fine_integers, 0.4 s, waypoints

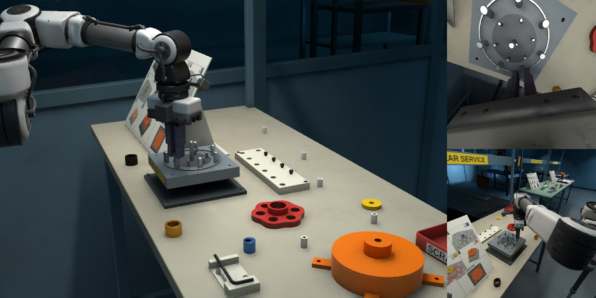R 586 93 104, -1 1 -100, 56 -83 -1, 11. Base. Camera 266 -966 490, 36 87 -33, 92 -39 -3
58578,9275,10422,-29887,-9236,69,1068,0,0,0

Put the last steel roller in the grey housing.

58666,9224,9573,-29888,-9230,60,666,-22,-14,1
